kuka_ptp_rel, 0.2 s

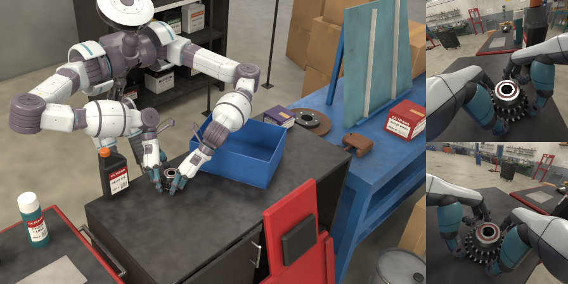R joints 132 56 -118 134 -132 87 -35, 629 -223 20, 28 22 -93, 58 -81 -1, 63, tips 21 2 153, 21 117 154, 9 54 93. L joints 109 20 -89 86 108 -52 -2, 688 -189 21, -34 -14 -93, -39 92 0, 64, tips 21 -2 153, 21 -117 154, 9 -55 93. Torso joints 471. Camera 1730 -1017 1217, -58 56 -60, 68 74 3

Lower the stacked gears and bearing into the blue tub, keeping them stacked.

R: PTP_REL {A1 0.00, A2 0.06, A3 -0.01, A4 -0.01, A5 -0.02, A6 -0.05, A7 -0.04}
R: GRIP(44.9)
R: SET_thumb({thumb_x 0.7, thumb_y 18.2, thumb_z -0.1})
R: SET_index({index_x 1.1, index_y -20.9, index_z 1.2})
R: SET_middle({middle_x 0.0, middle_y -1.5, middle_z -3.8})
L: PTP_REL {A1 -0.01, A2 -0.07, A3 -0.01, A4 -0.06, A5 -0.02, A6 0.00, A7 0.02}
L: GRIP(45.9)
L: SET_thumb({thumb_x 0.8, thumb_y -17.5, thumb_z -0.3})
L: SET_index({index_x 1.4, index_y 17.7, index_z 0.2})
L: SET_middle({middle_x 0.0, middle_y 0.5, middle_z -3.5})
